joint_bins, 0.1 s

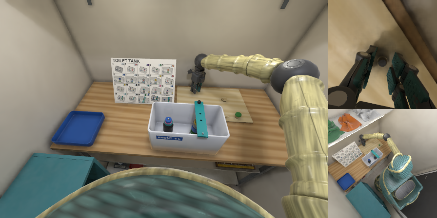R joints 96 11 59 60 110 68 -3, 935 -8 35, 0 -1 -100, 73 -69 1, 31. Torso joints 677. Base. Camera 126 20 702, 63 17 -75, 26 -97 0

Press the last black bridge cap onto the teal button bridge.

127 128 128 127 128 128 128 70 128 128 128 128
